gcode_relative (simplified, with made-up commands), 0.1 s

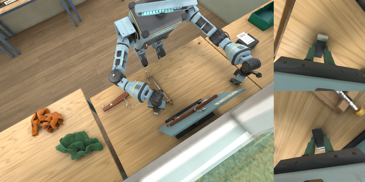R 604 -297 20, 0 0 -100, 61 79 0, 26. L 691 307 20, -1 0 -100, 45 -89 -1, 26. Base. Camera 918 -468 1074, -43 9 -90, 44 89 -12

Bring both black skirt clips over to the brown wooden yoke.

T1 G91 G1 X-3.9 Y5.1 Z9.2 A0.0 B0.0 C0.0 S0.9
T2 G91 G1 X-5.6 Y0.0 Z9.3 A0.0 B0.0 C0.0 S0.6
